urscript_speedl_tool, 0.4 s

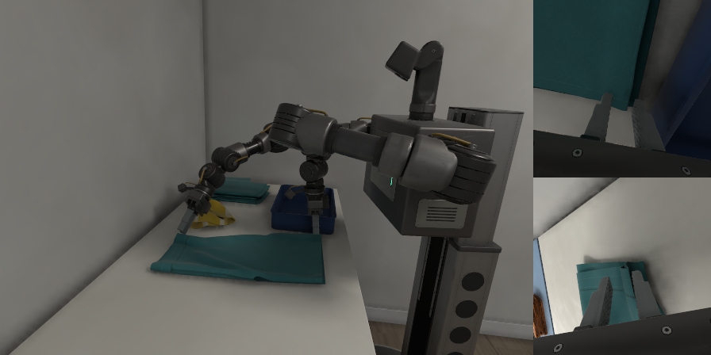R -260 453 955, -37 70 -61, -1 65 76, 26. L 182 459 998, 10 99 -1, 13 0 99, 26. Base. Camera 503, 1 27 96, 100 -3 0

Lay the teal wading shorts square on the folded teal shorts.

speedl(in_tool([0.001, -0.002, -0.038, 0.00, 0.00, 0.00]), a=5) # right
rq_move(194) # right
speedl(in_tool([-0.004, 0.001, -0.031, 0.00, 0.00, 0.00]), a=5) # left
rq_move(194) # left
set_base([0.000, 0.000, 0.000])
